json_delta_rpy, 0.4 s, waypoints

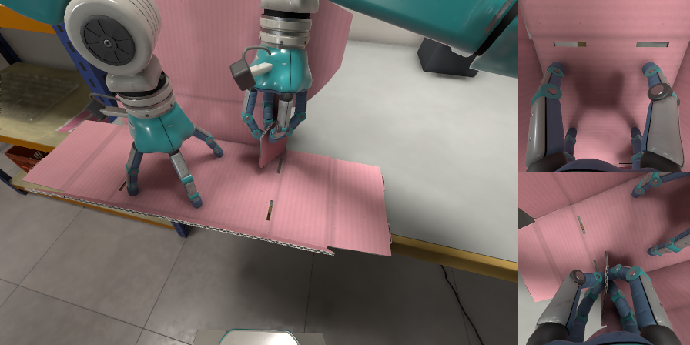R 428 -13 844, -24 7 -97, 94 26 -22, 1, tips 0 -4 120, 12 0 120, 0 10 118, -8 0 117. L 399 139 792, 0 0 -100, 83 56 0, 126, tips 0 73 123, 74 0 123, 0 -73 123, -73 0 123. Base. Head 1 51. Camera 151 1 1094, 63 2 -78, 2 -100 0

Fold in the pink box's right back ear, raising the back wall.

{"right": {"position": {"x": -9.9, "y": 11.7, "z": -17.3}, "rotation": {"roll": -1.4, "pitch": -11.1, "yaw": -9.7}, "grip": 0.00, "thumb": {"thumb_x": 0.0, "thumb_y": 11.2, "thumb_z": -8.2}, "index": {"index_x": -8.6, "index_y": 0.0, "index_z": -5.6}, "middle": {"middle_x": 0.0, "middle_y": -7.1, "middle_z": -3.9}, "ring": {"ring_x": 10.6, "ring_y": 0.0, "ring_z": -7.4}}, "left": {"position": {"x": -1.0, "y": 1.2, "z": -10.0}, "rotation": {"roll": -0.6, "pitch": 0.5, "yaw": 0.1}, "grip": 0.93, "thumb": {"thumb_x": 0.0, "thumb_y": -6.0, "thumb_z": 3.0}, "index": {"index_x": -11.0, "index_y": 0.0, "index_z": 4.0}, "middle": {"middle_x": 0.0, "middle_y": 4.6, "middle_z": 1.6}, "ring": {"ring_x": 2.1, "ring_y": 0.0, "ring_z": 0.6}}, "base": {"forward": 0.2, "left": 0.0, "turn_left": 0.0}}
